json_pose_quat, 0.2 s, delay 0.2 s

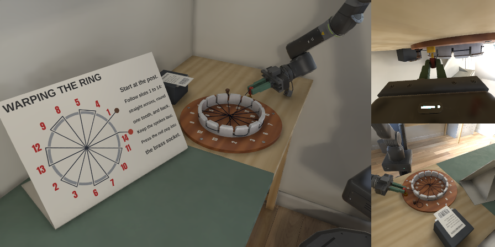R 583 136 56, 20 94 -28, -98 21 0, 15. Camera -130 921 598, 68 -47 -56, -56 -83 1
{"arm": {"position": [0.583, 0.136, 0.056], "rotation": [0.467, -0.503, 0.621, 0.379], "gripper": 0.015}}

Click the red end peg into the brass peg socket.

{"arm": {"position": [0.586, 0.139, 0.056], "rotation": [0.464, -0.495, 0.623, 0.388], "gripper": 0.000}}
